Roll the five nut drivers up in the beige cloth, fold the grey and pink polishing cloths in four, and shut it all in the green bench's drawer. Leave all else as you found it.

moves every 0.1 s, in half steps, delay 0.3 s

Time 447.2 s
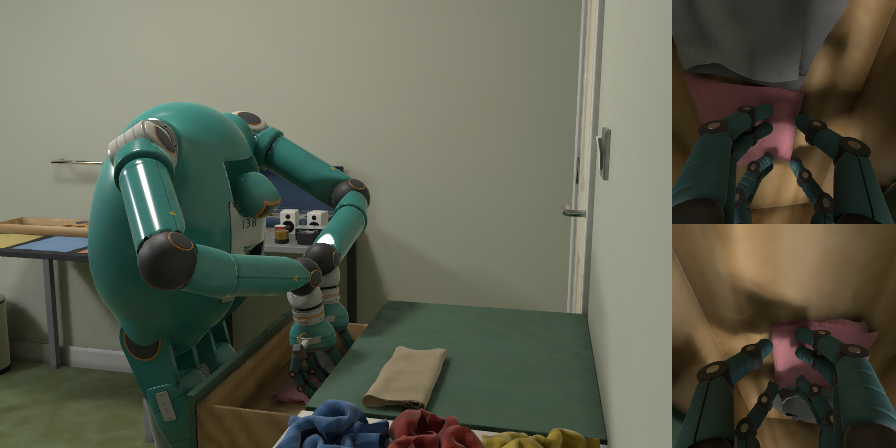C509 R493637600516598511405512528024t500479645i512520647m488520646e434559541 L498636618509599488595488472024t500521645i512480647m488480647e510557694

hold
R496492501501500502500t500497500i500503500m500503500 L497488503t500503500i500497500m500497500
R495482504 L494474507503500501500
R495472504499500503500 L493462509503500503500
R491468506500500504500 L492456512
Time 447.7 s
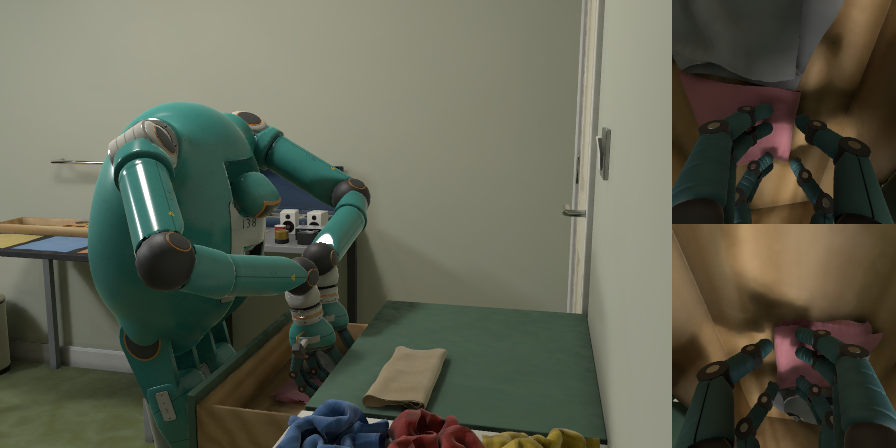C509 R493636600518598510405514528024t500479645i512520647m488520646e433560541 L499636618510599487595486472024t500521645i512480647m488480647e511557694

R492464507500500506500 L497458525503498503500
R492462514 L505464539505498502500
R495464519501500504500 L511470549507500502500
R499466524 L513476555509500501500
R503468529501500502500 L514478557508500499500
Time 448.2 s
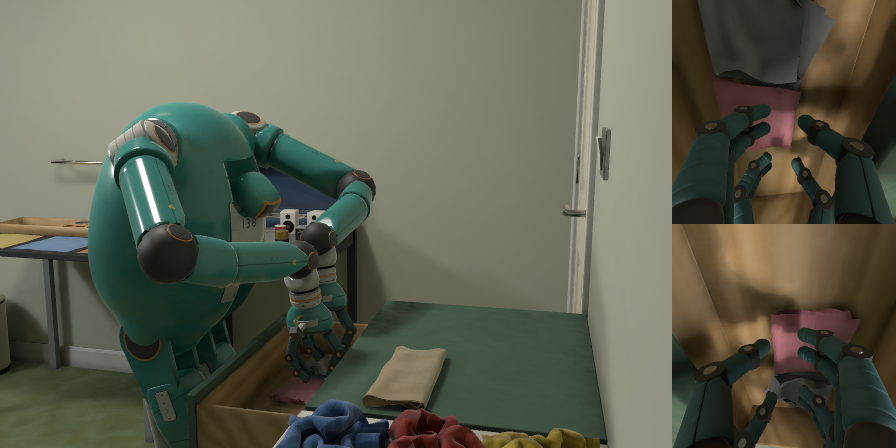C509 R491628601514598510405511528030t500476645i512523647m488523646e435556540 L497626623509599490596489473030t500524645i512477647m488477647e514552697

R503470531501500502500 L514480559508498499500
R503478535503500501500 L514484559506498500500
R506488536506498500500 L517490560504500500500
R508494536506498500500 L516496558
R508498536506500498500 L516500552
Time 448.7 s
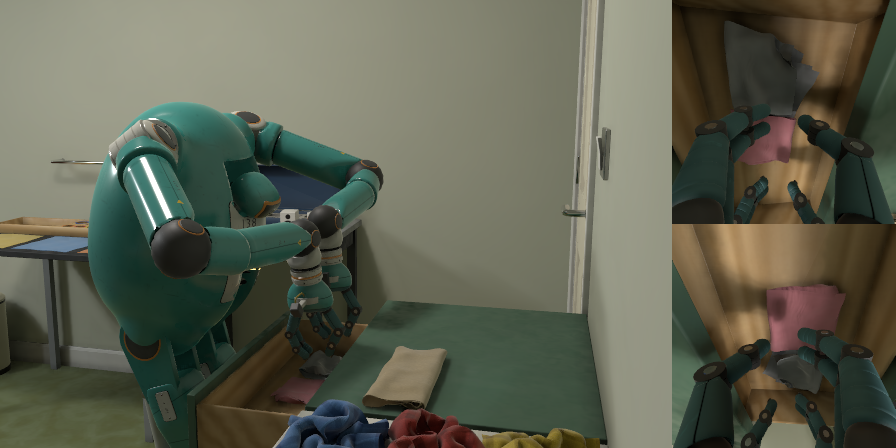C509 R491619608512599511404509528030t500476645i512523647m488523646e440554541 L501619638509600496596490473030t500524645i512477647m488477647e519547708

R505500530506500498500 L512502541
R504502522506500498500 L510502531
L505500517
hold
R500500500
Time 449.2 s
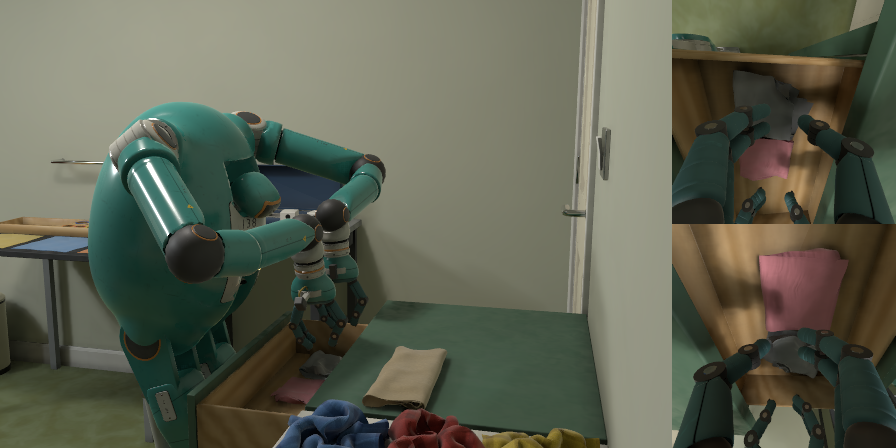C509 R493618618514598517404509528030t500476645i512523647m488523646e445558545 L505618652509600497596491472030t500524645i512477647m488477647e522544723

hold
Lt500496500i500504500m500504500
L502502499500496500500t500497499i500503499m500504499
L502506499501494502500t500497500i500503500
L502508499501492502500t500496499i500503499m500504499
L502510499499488503500t500492498i500506499m500506499
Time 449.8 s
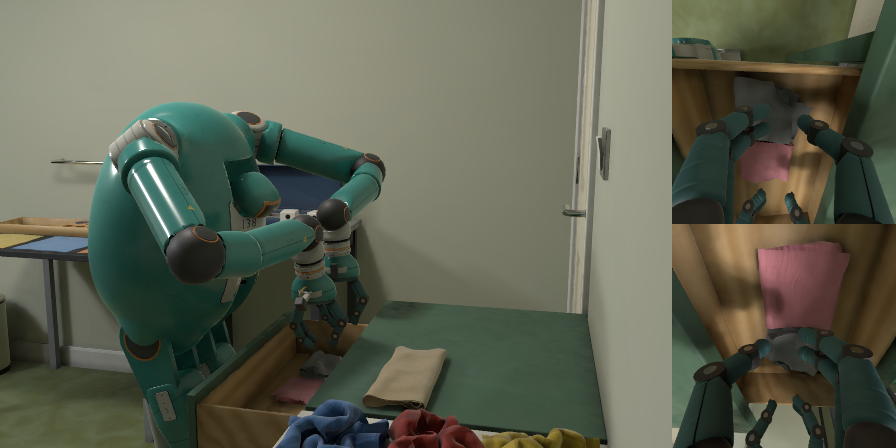C509 R493618618514597518404509528030t500476645i512523647m488523646e445558545 L505618653509600498596491473025t500522645i512479646m488479647e522544724

L503512501500486504500t500499500i500501500m500501500
L503514501500486504500t500502501i500499501m500498501
L502514499501484504500m500497501
L502514499501484504500
L502514499500484504500
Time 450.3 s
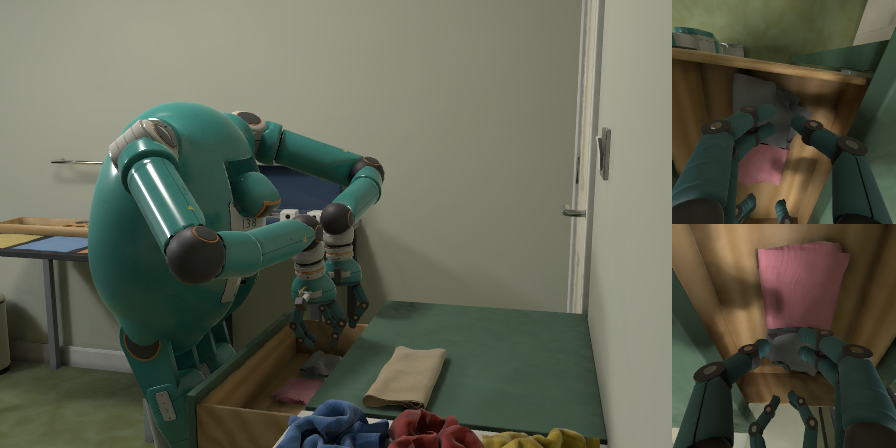C509 R493618618514597518404509528030t500476645i512523647m488523646e445558545 L506621653506600499599494484018t500518645i512483646m488483646e521547724

L503516501499484503500
L503516501499482503500
L502514499500484504500
L502514499500484504500
L502518499501484504500
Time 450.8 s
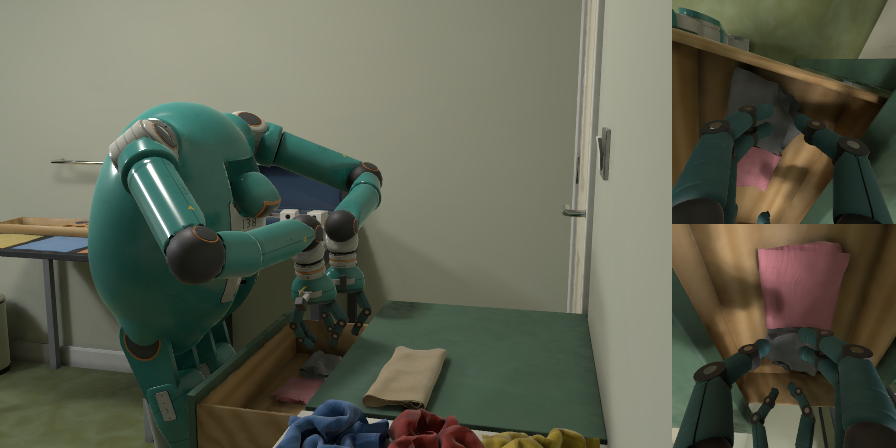C509 R493618618514597518404509528030t500476645i512523647m488523646e445558545 L506626653503600500600497500021t500520645i512481647m488481647e519550725

L503528501501486504500
L503538501500486504500
L503540501499488503500
L503536501499490503500
L503528501499492503500
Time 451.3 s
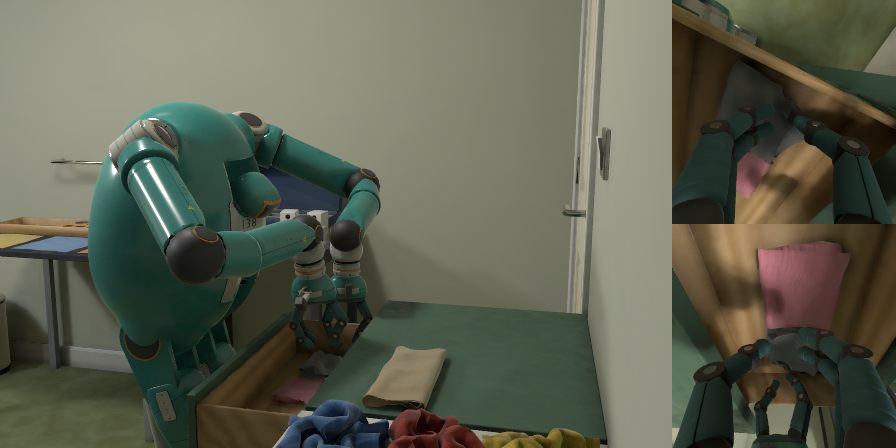C509 R493618618514597518404509528030t500476645i512523647m488523646e445558545 L507632653498600500599502514022t500520645i512481647m488481647e517555725

L502522499499494503500
L500512500
L500504500
hold
hold
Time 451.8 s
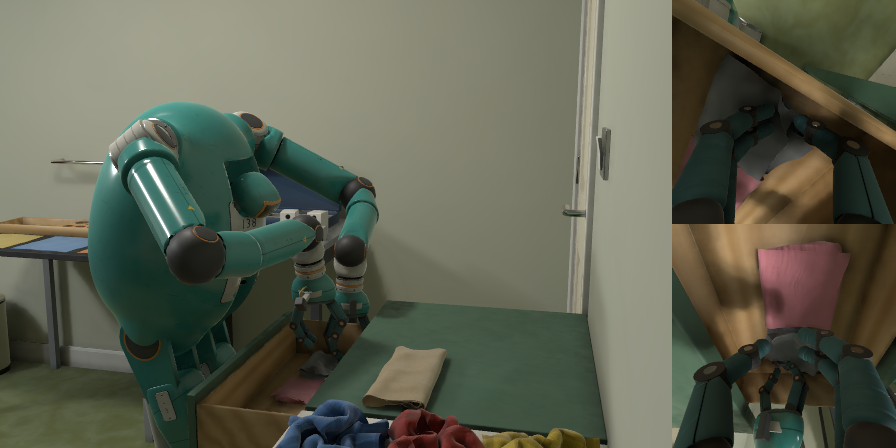C509 R493618618514597518404509528030t500476645i512523647m488523646e445558545 L507639653496600499598504520022t500520645i512481647m488481647e515559725

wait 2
L500502500
hold
L500502500
L500502500
L500504500
hold
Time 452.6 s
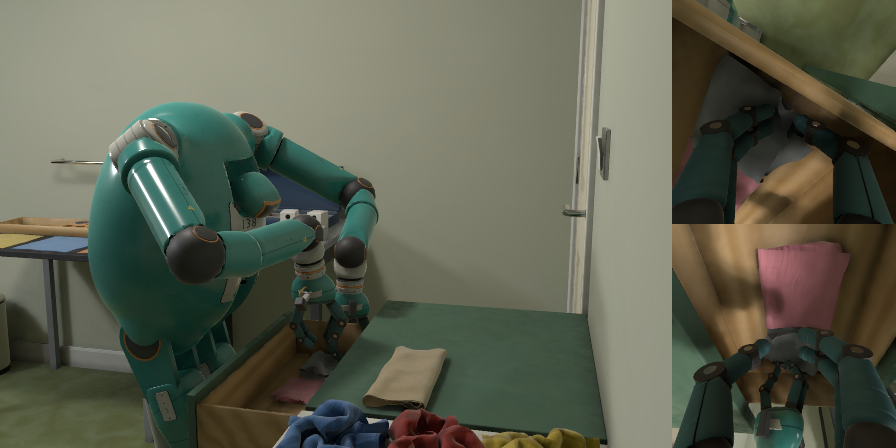C509 R493618618514597518404509528030t500476645i512523647m488523646e445558545 L507640653496600499598504520022t500520645i512481647m488481647e515559725

L500502500
L500502500
hold
L500502500
L500502500
hold
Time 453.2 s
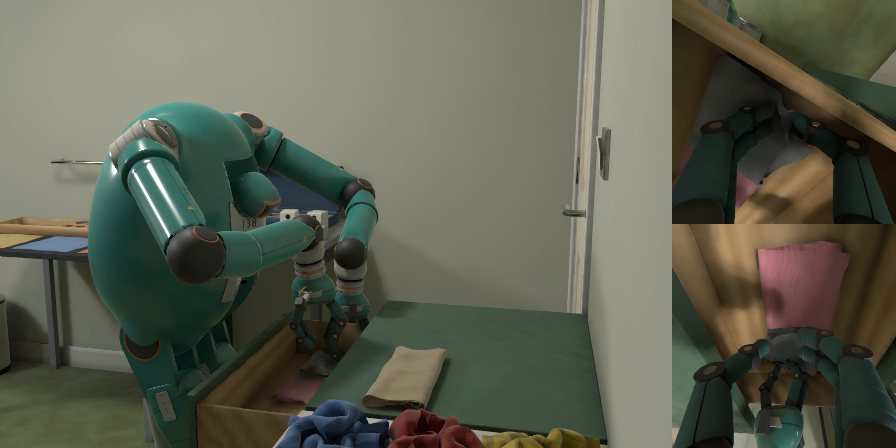C509 R493618618514597518404509528030t500476645i512523647m488523646e445558545 L507640653496600499598504520022t500520645i512481647m488481647e515560725

L500502500
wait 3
Lt500495500i500505500m500505500
hold
Lt500495500i500505500m500505500
Lt500495500i500506500m500505500
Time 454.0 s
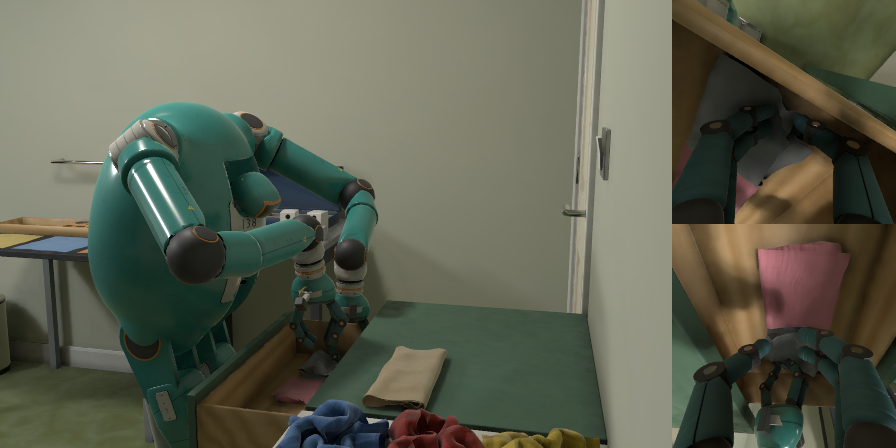C509 R493618618514597518404509528030t500476645i512523647m488523646e445558545 L507641653496600499598504520021t500520645i512481647m488481647e515560724

Lt500495500i500505500m500505500
Lt500495500i500506500m500505500
Lt500495500i500506500m500506500
Lt500495500i500506500m500506500
Lt500495500i500506500m500506500
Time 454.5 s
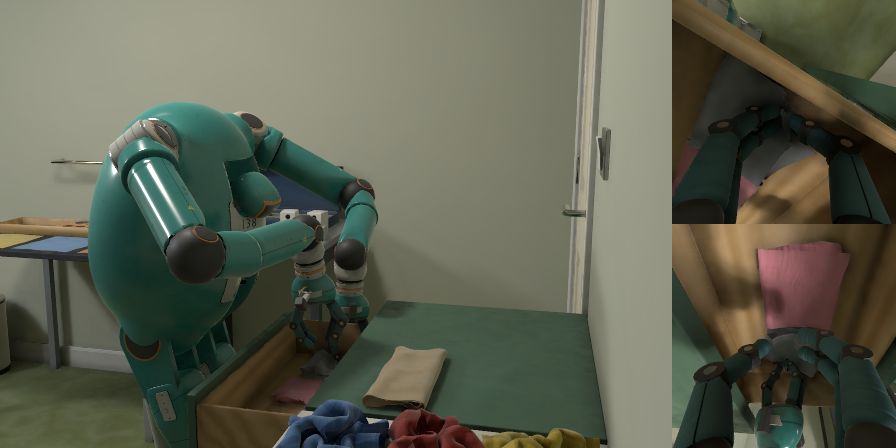C509 R493618618514597518404509528030t500476645i512523647m488523646e445558545 L507641653496600499598504520006t500512646i512489647m488488647e515560724

Lt500495500i500506500m500506500
Lt500494499i500506499m500507499
Lt500497499i500503499m500503499
Lt500492496i500508496m500507497
Lt500487494i500512495m500510495
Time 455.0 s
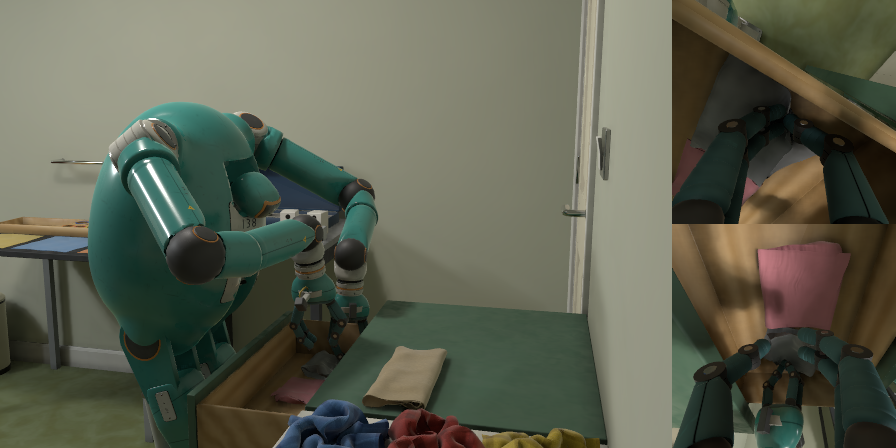C509 R493618618514597518404509528030t500476645i512523647m488523646e445558545 L507641653496600499598504520000t500508647i512495648m488495648e515560725

Lt500484492i500514493m500513494
hold
Li500513494
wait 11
R500498500 L498494501
L498486501
L498480501m500507496
L496478500
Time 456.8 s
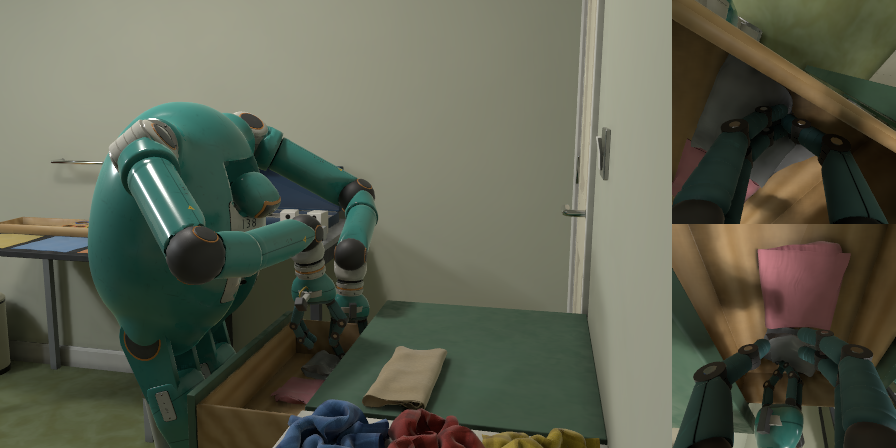C509 R493618618514597518404509528030t500476645i512523647m488523646e445558545 L507641653496600499598504520000t500505646i512496647m488499646e515560725

L494474500499500498500
L493470498499502498500
L495470498502506499500
L495470498502510499500
L493470498499512498500
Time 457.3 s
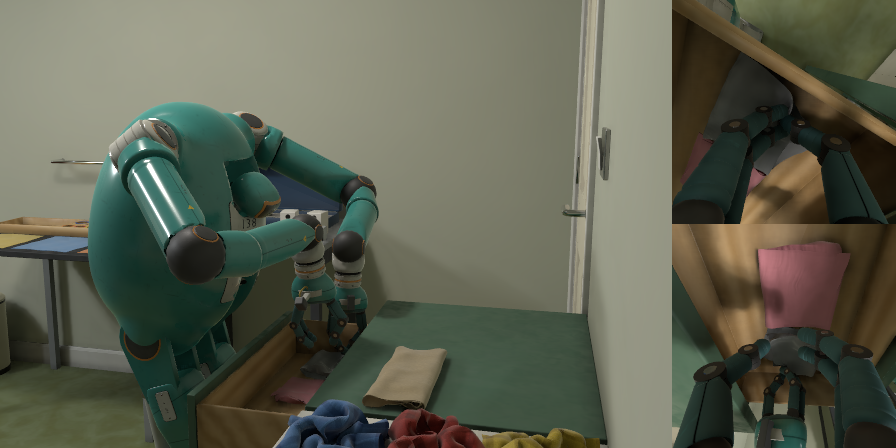C509 R493618618514597518404509528030t500476645i512523647m488523646e445558545 L506635653497600499598503520000t500504645i512496647m488501645e516557726

L494470500499510498500
L491470499502510499500
L493468498502510499500
L493470498499510498500
L493470498499510498500
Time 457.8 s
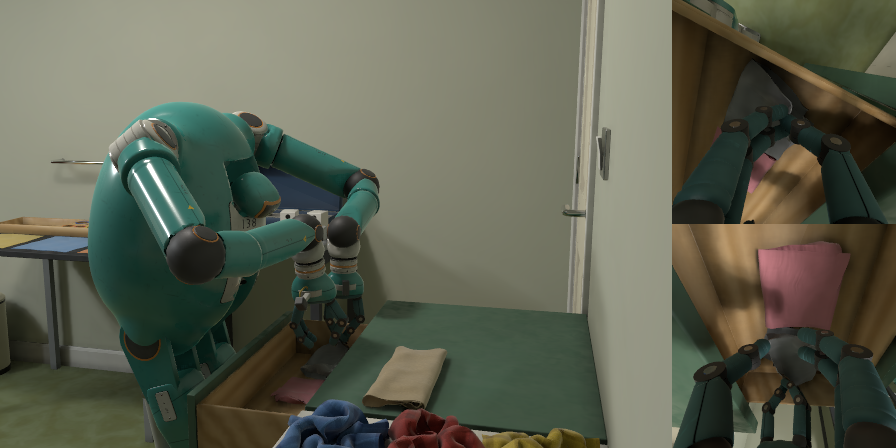C509 R493618618514597518404509528030t500476645i512523647m488523646e445558545 L504627653498600499599502512000t500504645i512497647m488501645e518553725

L495472498502510499500
L495476498502510499500
L495482498500508500500
L497486499500504500500
L498492501
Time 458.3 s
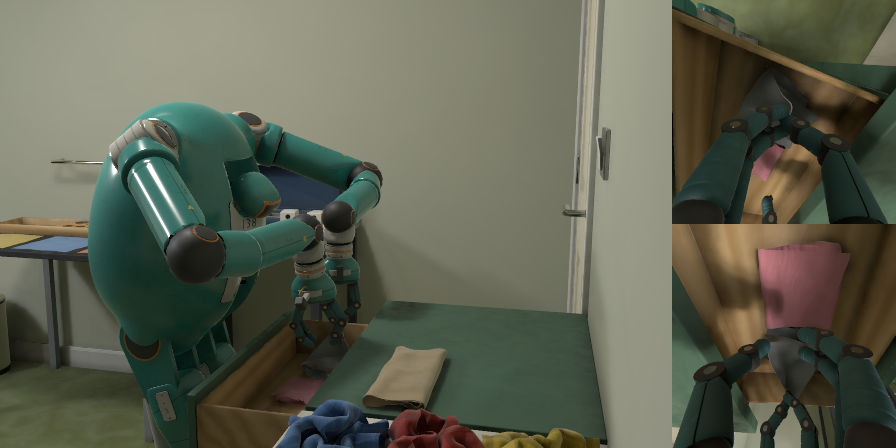C509 R493618618514597518404509528030t500476645i512523647m488523646e445558545 L503618653500600500600500502000t500504645i512497647m488501645e520548724

hold
L500500500
hold
Rt500495500i500505500m500505500 L500498500
R501494497t500492500i500508500m500507500 L500492500497502499500
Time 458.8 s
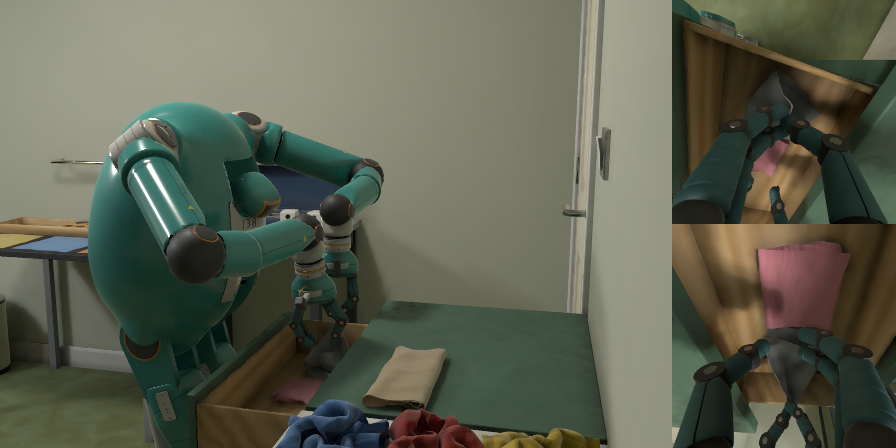C509 R493618618514597518404509528030t500476645i512523647m488523646e445558545 L502616652500600500600500499000t500504645i512497647m488501645e521547724

R500490494502500499500i500507500 L502486499497504497500
R501486491m500504500 L504482500497504497500
R500488489502500499500 L504478500497504499500
R500486489 L502474499496504500500
R498484490502498499500 L504472499495504498500
R499480487503498497500 L504470499495506498500
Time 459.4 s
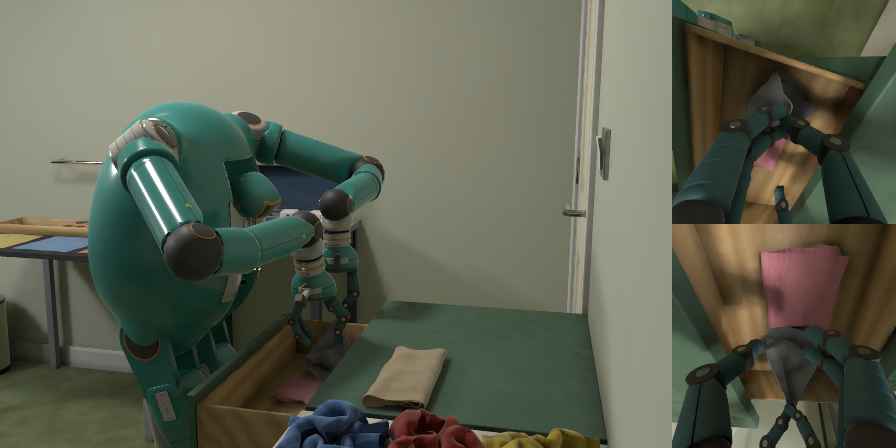C509 R493616617514597519404509528044t500468645i512530647m488530646e444556543 L502612652502600498600498496000t500504645i512497647m488501645e521545725

R499480486 L504466499493506498500
R499478486502500499500 L504464499493506498500
R500476485502500499500 L504462500492506497500e507472512
R500476483504500499500 L506458500492508497500
R501474480504500499500 L506456500492508497500
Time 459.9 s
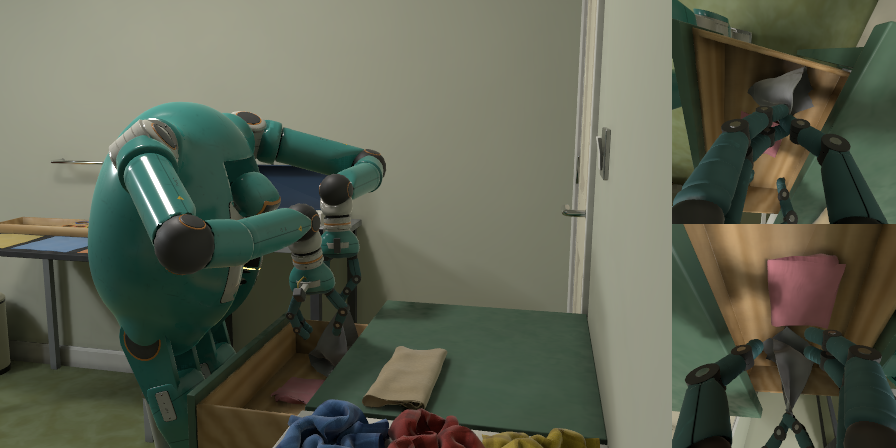C509 R493611613516597520404510527045t500468645i512531647m488530646e441553541 L503604652503600492600496492000t500504645i512497647m488501645e522542727

R503472480503500497500 L506452498492508497500
R505474481505500496500 L506452500490506497500
R510474481507498497500 L506452500490506495500
R512476482509498496500 L506454500490508495500
R516476481511498496500 L506452500490508495500
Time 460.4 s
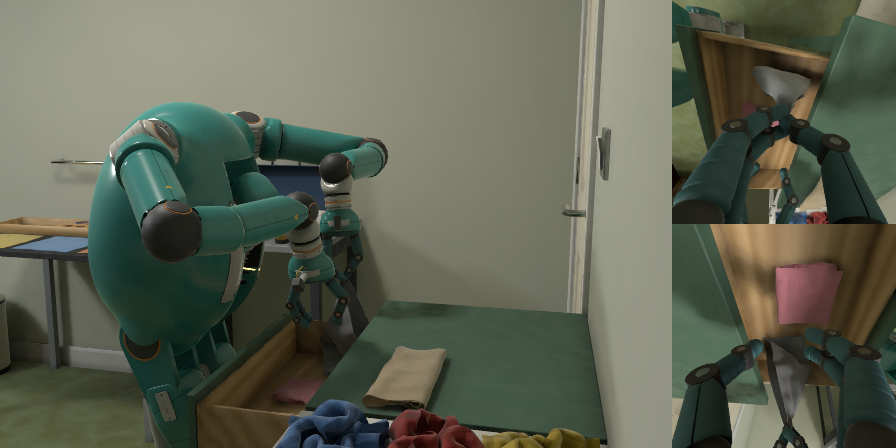C509 R494603608518595524405511528045t500468645i512531647m488530646e436546536 L505591652506598483598492485000t500504645i512497647m488500645e524533732

R517478478511498496500 L508452499490506495500
R518478480511500496500 L508452499490506495500
R519476482511500496500 L507454502490508495500
R518476480511498496500 L506452500488508496500
R519476482513498495500 L508452499488506496500
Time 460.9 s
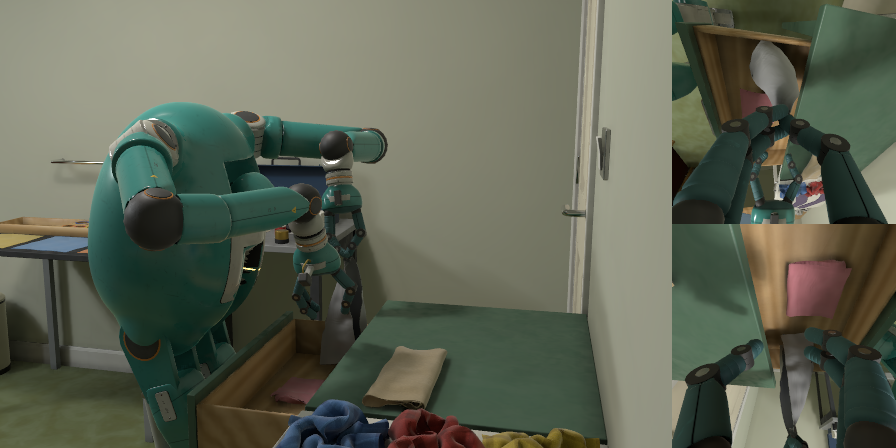C509 R498597603521592533405512527045t500468645i512531647m488530646e431541533 L507578651509596473597485480000t500503645i512497648m488500645e524527738

R518478480511498496500 L508454499490506495500
R518478480510498494500 L506454500490508495500e495474521
R517478483511498496500 L508452499490508495500
R519476482511500496500 L510452498490506495500
R519478482511500496500 L511454500488506496500
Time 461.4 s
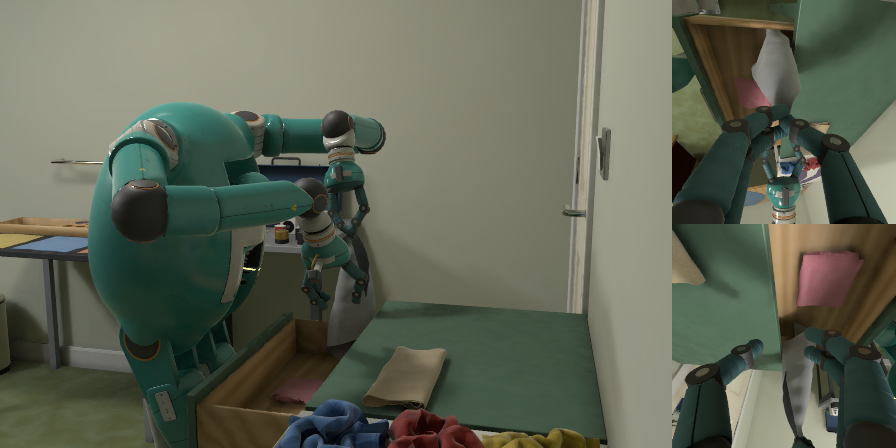C509 R503591598524587543405513527045t500468645i512531647m488530646e427537531 L509565651511592463594479475000t500503644i512497648m488500645e523521744

R518480485511498496500 L513454499488504496500
R517484489510498494500 L513454501488504496500
R516486492510498494500 L514454499486504497500
R516488496511498496500 L516456498486504497500
R517488500511498496500 L517456500488502496500
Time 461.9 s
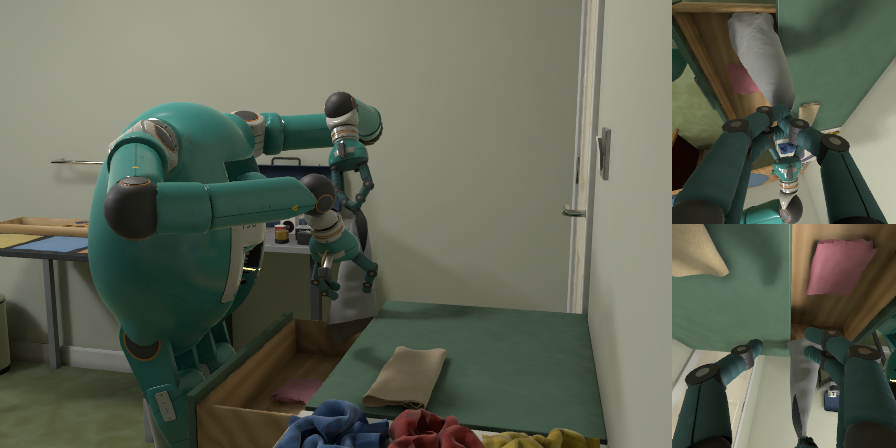C509 R508585594527581552405514527045t500468645i512531647m488530646e425537531 L512552650512587452592472473000t500502644i512497648m488500645e521516749

R517492500511498496500 L519458499488502496500
R517492500511498496500 L520460496488504496500
R515492500511498496500 L528466494490504497500
R515492500511498496500 L534470493
R515492500511498496500 L538476492496500500500
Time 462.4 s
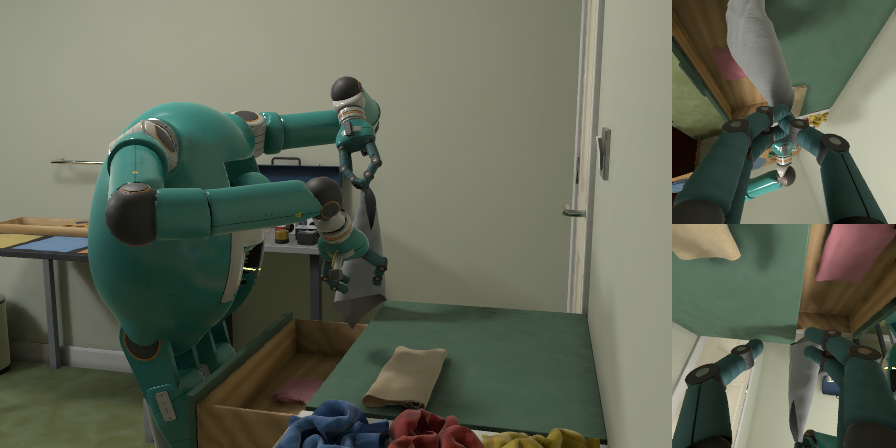C509 R513582593529574561405515527045t500468645i512531647m488530646e426540531 L517540650514580442590466474000t500502644i512497648m488500645e519514754

R515492500510498494500 L539480489496500500500
R513494501511498496500 L537482490496502500500
R513494499509500496500 L535482491
R513494501509500496500 L534484493497500499500
R511494502509498496500 L531484492497500497500
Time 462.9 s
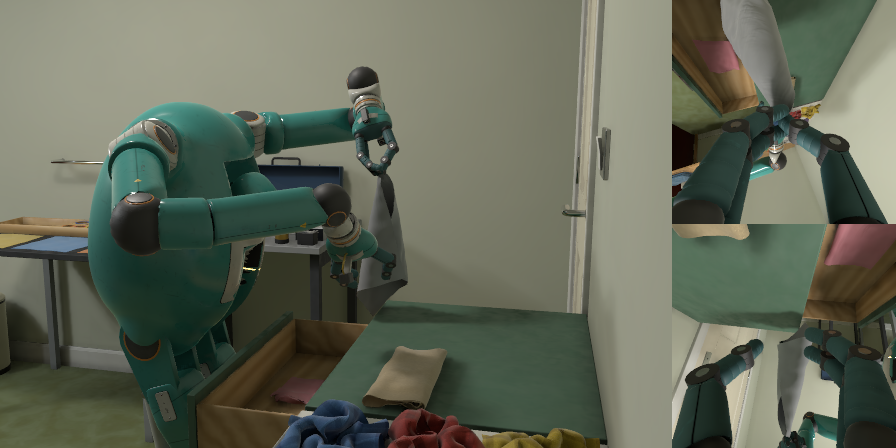C509 R517580594531566568405516527045t500468645i512531647m488530646e427544533 L527533647513577438589464474000t500502644i512497648m488500645e519514753

R509494501507498497500 L528484494
R511494500506500498500 L526486494497500499500
R509496501506500498500 L523488493
R508496499505498496500 L521490494497500499500
R506496500505498496500 L517492495
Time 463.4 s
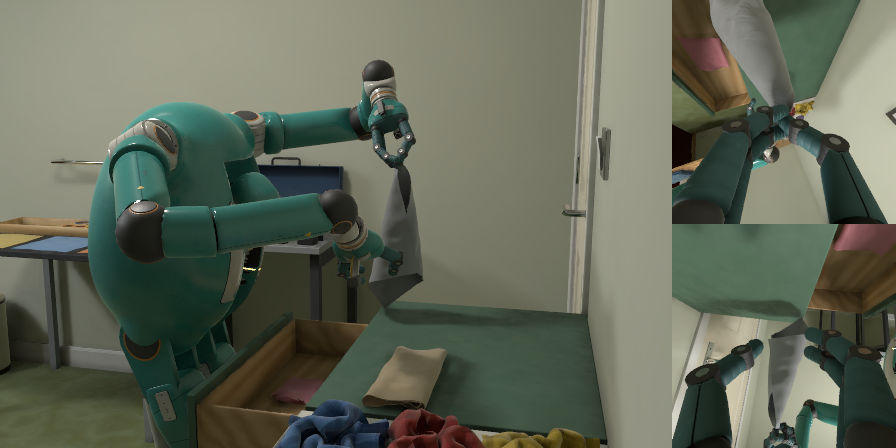C509 R520578594532560573405517527045t500468645i512531647m488530646e429547534 L535529645514576436589462474000t500502644i512497648m488500645e520514751

R505498502504500499500e503498501 L514494497498502501500
R503500501 L508496499
hold
hold
R500500500
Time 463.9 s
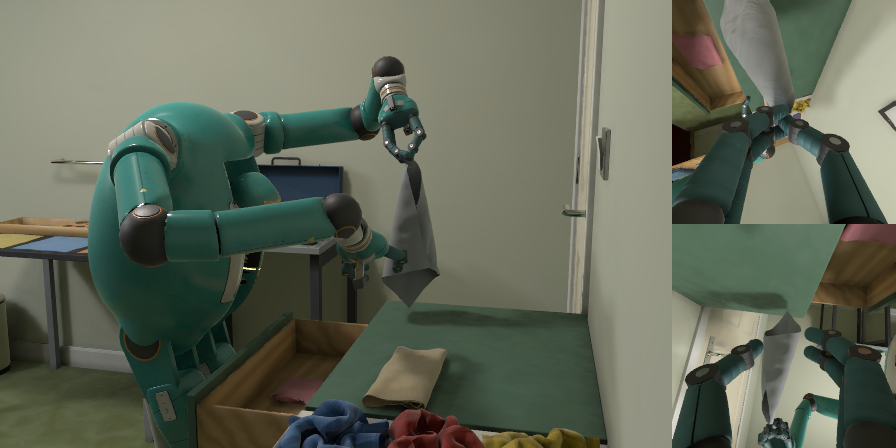C509 R521577594533557576405518527045t500468645i512531647m488530646e429547534 L540527644513575435589462474000t500502644i512497648m488500645e521513749

hold
hold
hold
hold
hold
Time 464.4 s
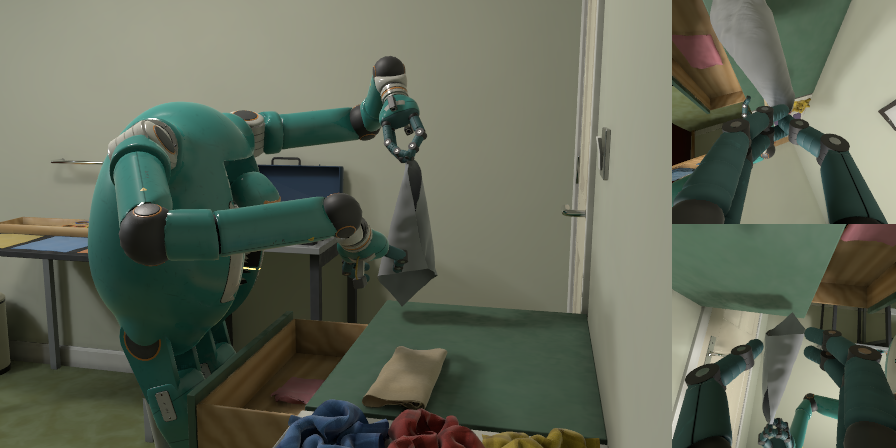C509 R521577594533557576405518527045t500468645i512531647m488530646e429548534 L540527644513575435589462474000t500502644i512497648m488500645e521513749

hold
hold
hold
hold
hold
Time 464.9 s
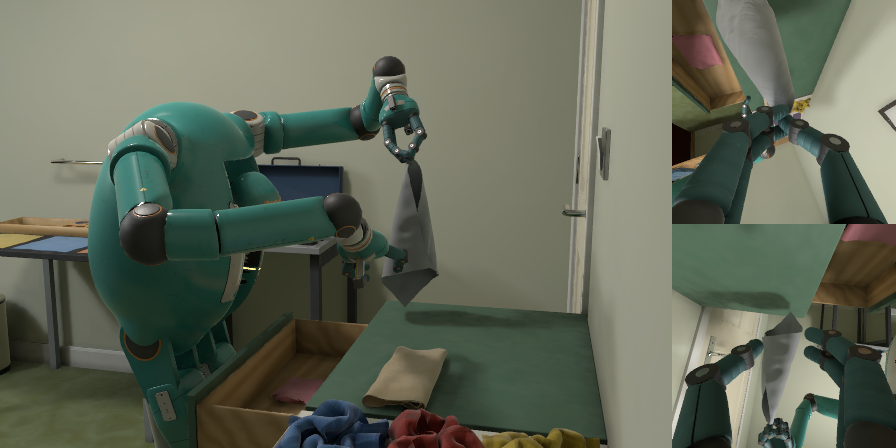C509 R521577594533557576405518527045t500468645i512531647m488530646e429547534 L540527644513575435589462474000t500502644i512497648m488500645e521513749

hold
hold
hold
hold
hold
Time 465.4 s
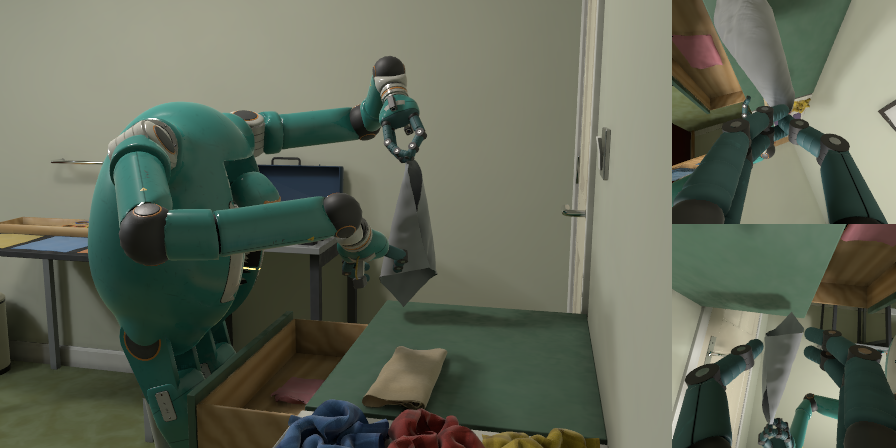C509 R521577594533557576405518527045t500468645i512531647m488530646e429547534 L540527644513575435589462474000t500502644i512497648m488500645e521513749

hold
hold
hold
hold
hold
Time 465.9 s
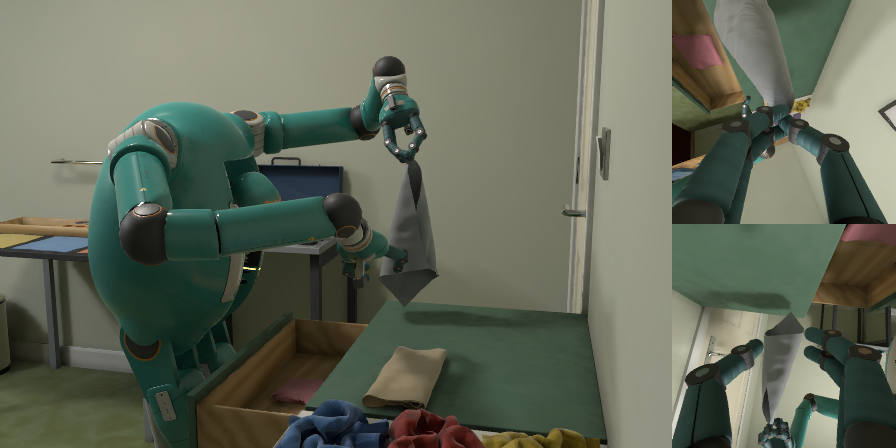C509 R521577594533557576405518527045t500468645i512531647m488530646e429547534 L540527644513575435589462474000t500502644i512497648m488500645e521513749

hold
hold
hold
hold
hold
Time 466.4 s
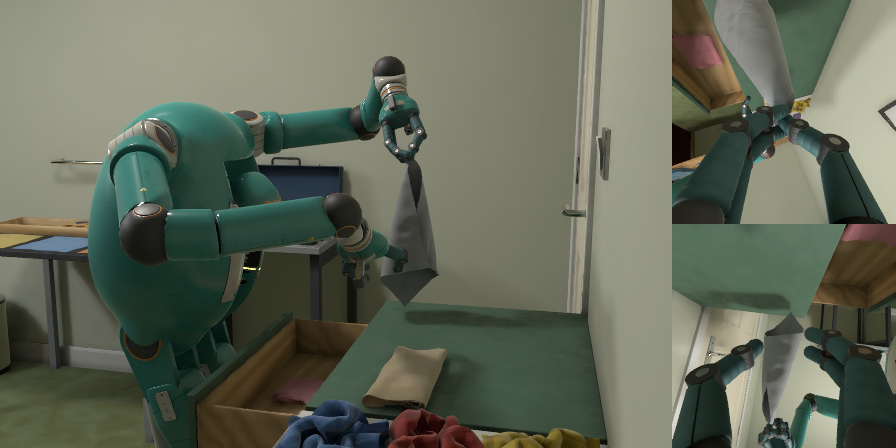C509 R521577594533557576405518527045t500468645i512531647m488530646e429547534 L540527644513575435589462474000t500502644i512497648m488500645e521513749

hold
hold
hold
hold
hold
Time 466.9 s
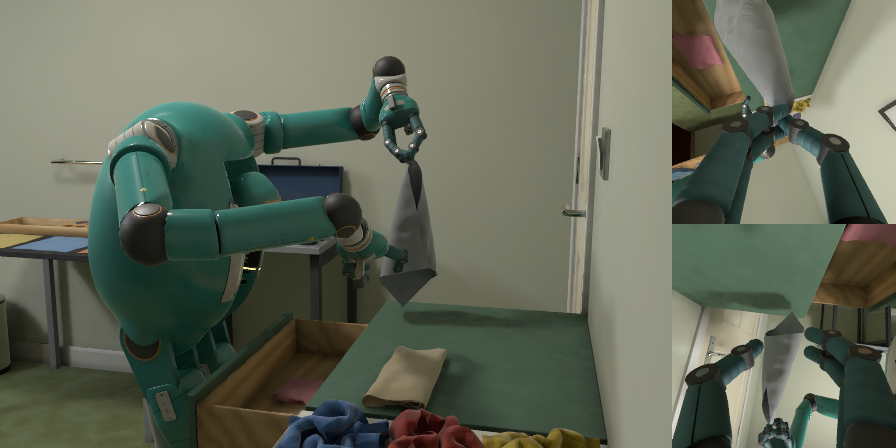C509 R521577594533557576405518527045t500468645i512531647m488530646e429547534 L540527644513575435589462474000t500502644i512497648m488500645e521513749

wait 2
L504500494
L510498487499502498500
L513498484499504496500
L512498482499504496500
L514498480499504496500
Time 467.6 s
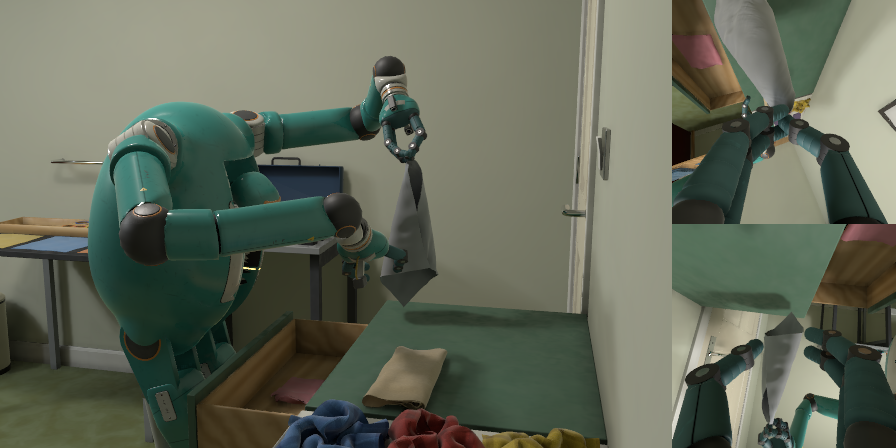C509 R521577594533557576405518527045t500468645i512531647m488530646e429547534 L540527644513575435589462474000t500502644i512497648m488500645e521513749

L515498479499504496500
L518498476499504496500
L520496473500504496500
L521496472500504496500
L523496472498506494500
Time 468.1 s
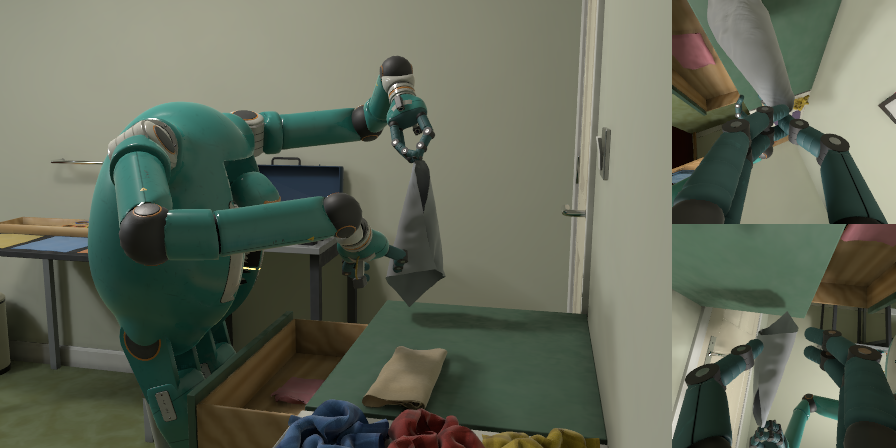C509 R521577594533557576405518527045t500468645i512531647m488530646e429547534 L544526638513574433586459471000t500502644i512497647m488500645e523514743

L524496469498506494500
L526496466498506494500
L526496462498508494500
L528498461497508493500
L530496462499506492500
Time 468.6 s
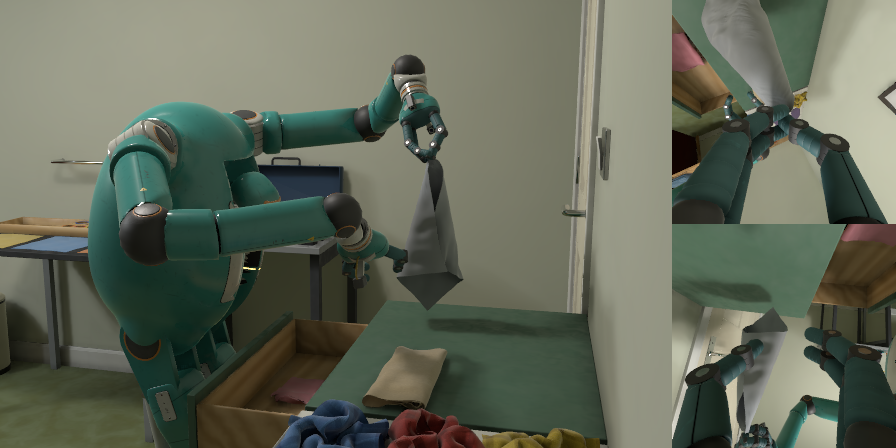C509 R521577594533557576405518527045t500468645i512531647m488530646e429547534 L551525630512573432583455467000t500502644i512497647m488500645e524514734

L530498462500506494500
L530498460498506494500
L528500461498506494500
L530500460498506494500
L530500460498506494500
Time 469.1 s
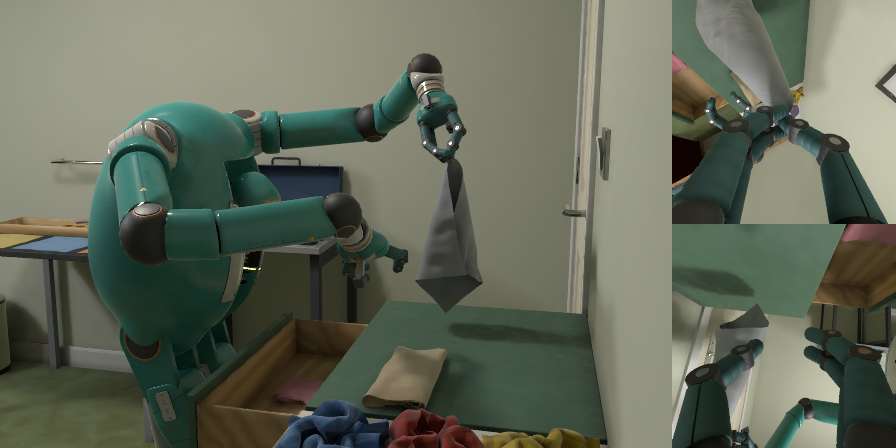C509 R521577594533557576405518527045t500468645i512531647m488530646e429547534 L559525620512571430578450462000t500502644i512497647m488500645e525513722

L530502460498506494500
L530502460498506494500
L530500460498506494500
L530500460498504494500
L530500460498504494500
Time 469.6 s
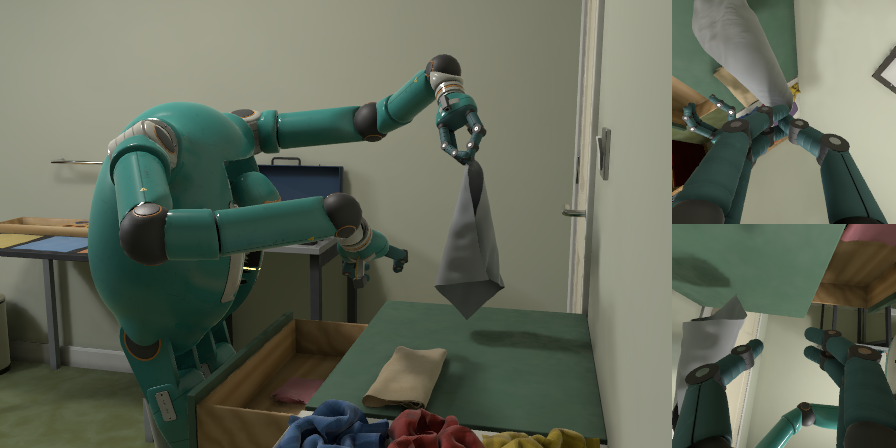C509 R521577594533557576405518527045t500468645i512531647m488530646e429547534 L567525609510569428573446458000t500502644i512497647m488500645e523511708

L527502464499506496500
L517508476499504496500
L506516493499502496500
L496526512
L486530525
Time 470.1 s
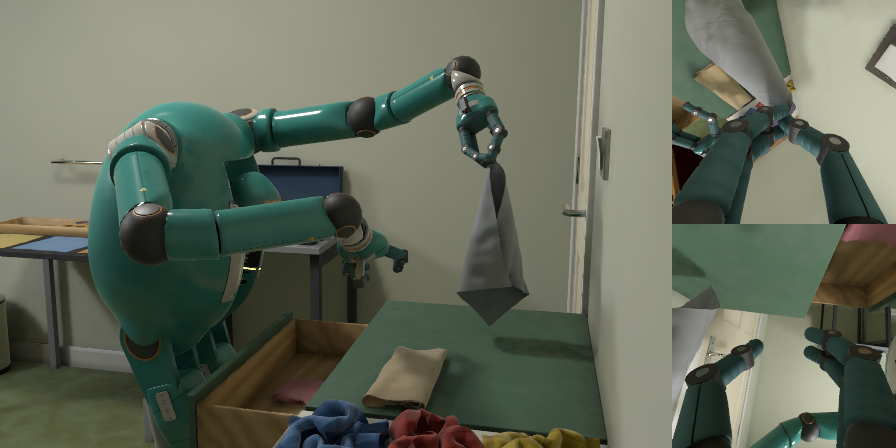C509 R521577594533557576405518527045t500468645i512531647m488530646e429547534 L574525599509567427568442455000t500502644i512497647m488500645e518507692

L479532530
L477534530
L477534530501500502500
L481536529
L483536528501502504500
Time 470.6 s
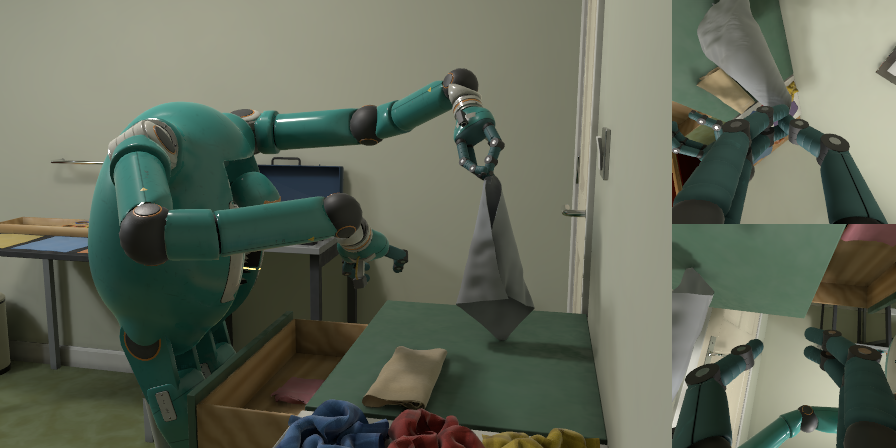C509 R521577594533557576405518527045t500468645i512531647m488530646e429548534 L571533603510567426567441455000t500502644i512497647m488500645e523516705

L483536528503502503500
L483534528503502503500
L483536528
L483536528503502503500
L484536530
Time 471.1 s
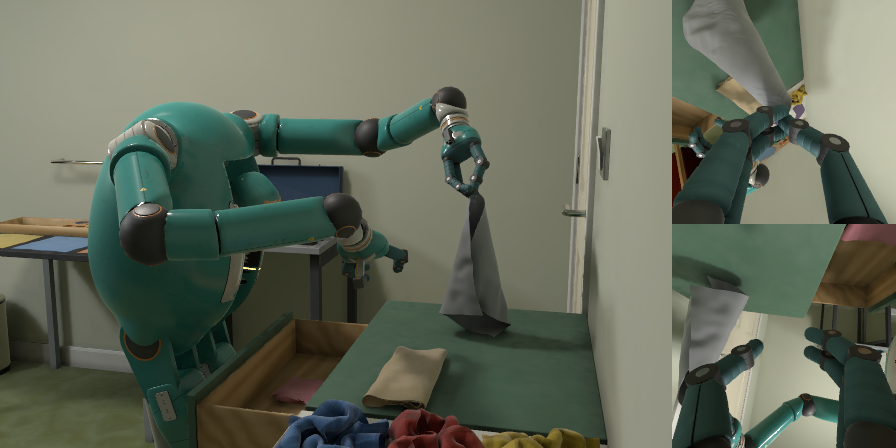C509 R521577594533557576405518527045t500468645i512531647m488530646e429548534 L566542611508568428568443454000t500502644i512497647m488500645e525523716

L483534528503500501500
L484532525503500503500
L485530523
L487528522
L487526522501502502500
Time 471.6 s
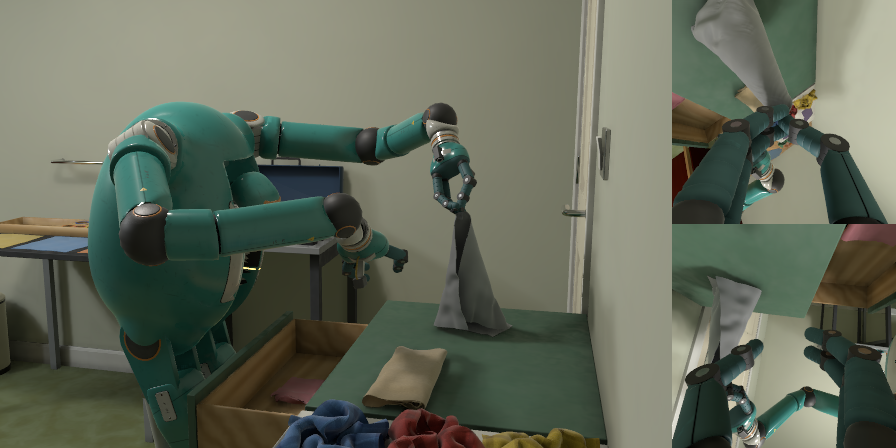C509 R521577594533557576405518527045t500468645i512531647m488530646e429548534 L561552619507570429568445452000t500502644i512497647m488500645e525529725

L488524520503502501500
L489522517503500501500
L489522517
L491520516501500502500
L492516514
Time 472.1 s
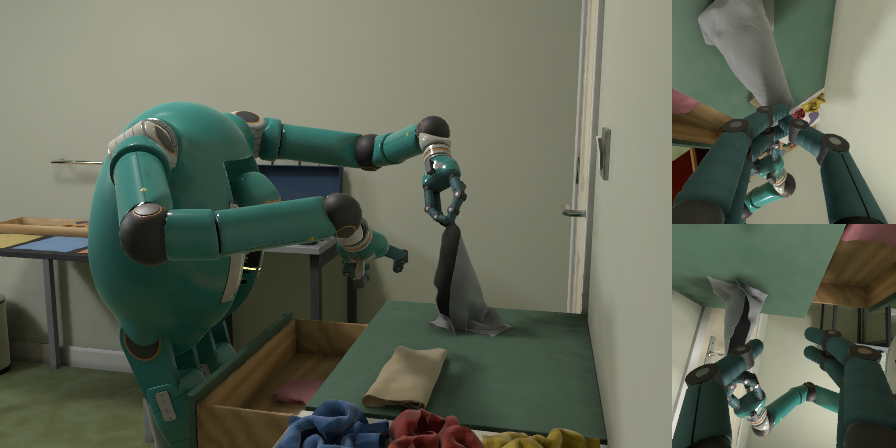C509 R521577594533557576405518527045t500468645i512531647m488530646e429548534 L558559624505571430569447450000t500502644i512497647m488500645e524532731

L494514511
L495512508503500501500
L496508506
hold
L500500500
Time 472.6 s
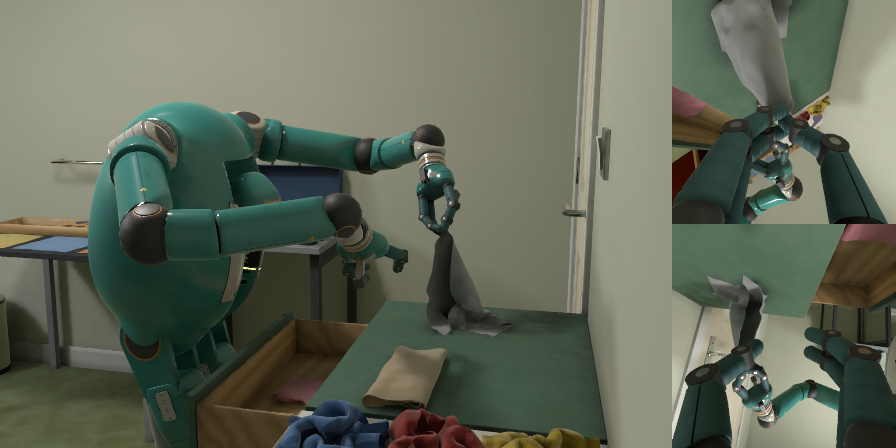C509 R521577594533557576405518527045t500468645i512531647m488530646e429548534 L555564628504572431569448450000t500502644i512497647m488500645e523535735

hold
hold
hold
hold
L500502500
